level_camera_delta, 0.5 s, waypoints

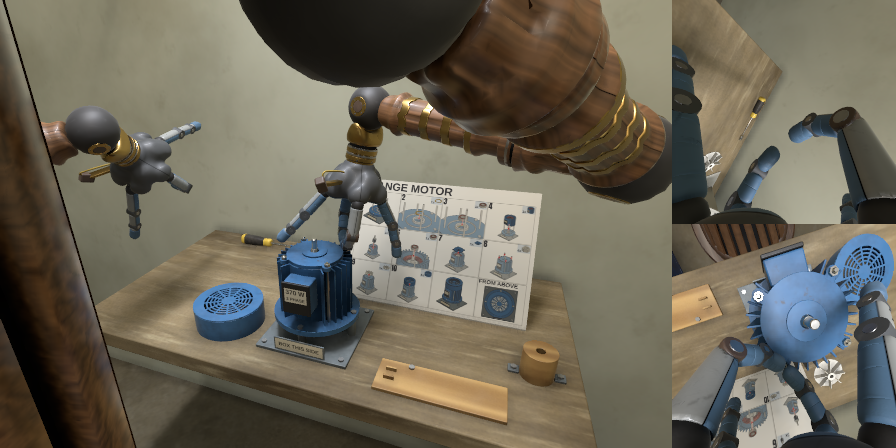R 8 377 774, -19 98 -4, -11 2 99, 3, tips 0 -11 163, 129 0 171, 0 11 163, -116 0 177. L -403 280 938, 5 57 82, -89 -34 29, 24, tips 0 22 163, 144 0 160, 0 -22 163, -146 0 157. Base. Camera 569, -1 39 92, 100 2 0

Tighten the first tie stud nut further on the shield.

R499502500500501500506t500497500i500500500m500504500r500500500 L500500500500500500501t500500500i503500497m500500500r500500500 B500500500
